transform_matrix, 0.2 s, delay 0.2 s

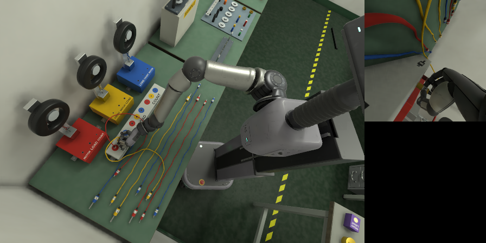R 638 -10 65, 91 -14 -39, 15 99 -1, 0, tips 13 31 89, 15 48 91, 6 38 53, -8 36 47. Base. Camera 474 205 891, -15 -36 -92, -99 -2 17
matrix: -0.387 0.150 0.910 0.638 0.052 0.989 -0.141 -0.010 -0.921 -0.007 -0.390 0.065; gripper: 0.000; thumb: 0.013 0.031 0.089; index: 0.015 0.048 0.091; middle: 0.006 0.038 0.053; ring: -0.008 0.036 0.047
base: 0.000 0.000 0.000

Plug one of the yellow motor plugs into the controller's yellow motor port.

matrix: -0.399 0.149 0.905 0.636 0.046 0.989 -0.143 -0.010 -0.916 -0.015 -0.401 0.063; thumb: 0.018 0.052 0.075; index: 0.020 0.026 0.074; middle: 0.006 0.038 0.052
